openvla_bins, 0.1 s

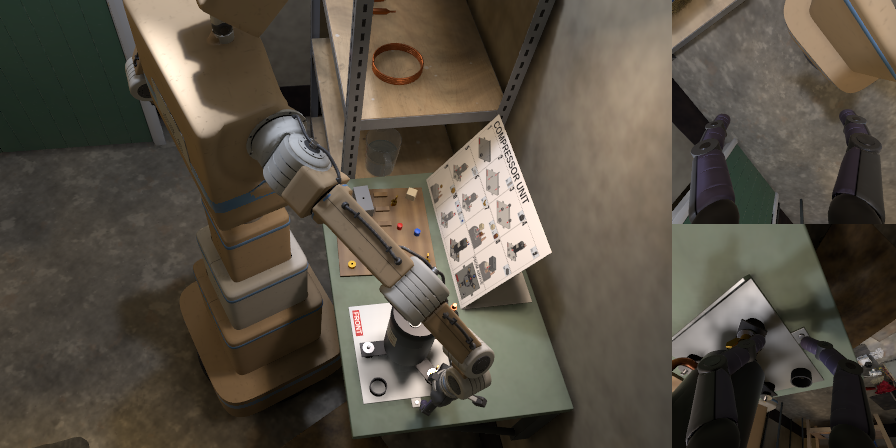R 215 387 1354, -17 38 91, -46 78 -41, 41, tips 0 -30 146, 0 28 146. L -385 -182 1938, -1 47 88, -26 85 -46, 126, tips 0 74 146, 0 -73 147. Base. Camera 2181, 4 -55 -84

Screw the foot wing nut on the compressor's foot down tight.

125 124 130 128 128 128 74 128 128 128 128 128 128 128 128 128 128 128 128 255 128 128 128 128 128 128 128 128 128
